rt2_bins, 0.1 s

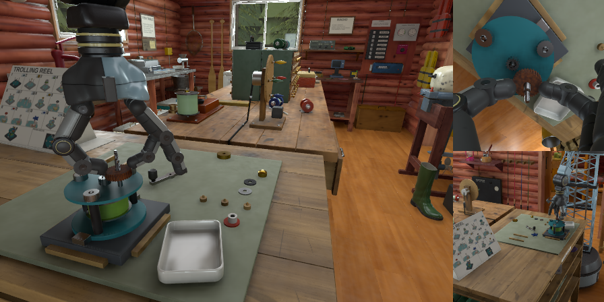R 817 20 1036, 0 0 -100, -77 -64 0, 29, tips 0 -28 160, 30 98 176, 0 23 161, -30 95 176. Camera 551 377 1223, 21 -91 -35, -97 -23 1

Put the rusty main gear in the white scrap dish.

0 128 128 128 128 128 128 232 128 128 128 128 128 128 128 128 128 128 128 128
